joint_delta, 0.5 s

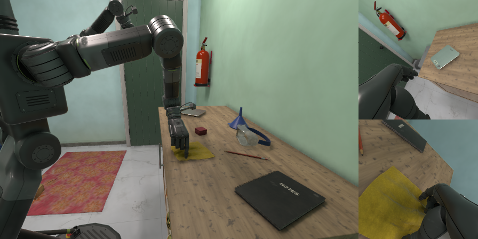R joints -66 139 19 99 97 -73 169, 356 -438 909, 0 -1 -100, -59 -81 1, 60, tips 18 -6 124, 15 95 126, 6 43 74, -10 40 66, -21 39 60. L joints 102 2 -55 69 53 -109 53, 530 -20 1328, 0 0 -100, -100 0 0, 96, tips 15 12 123, 21 -106 124, 4 -106 125, -13 -107 122, -28 -104 102. Torso joints 377. Camera -210 -790 1274, 79 52 -32, 55 -84 2

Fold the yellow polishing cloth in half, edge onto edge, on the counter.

R495498501498498508498496t498501500i502496501m500500500r500500500l500500500 L500499500498500501499500
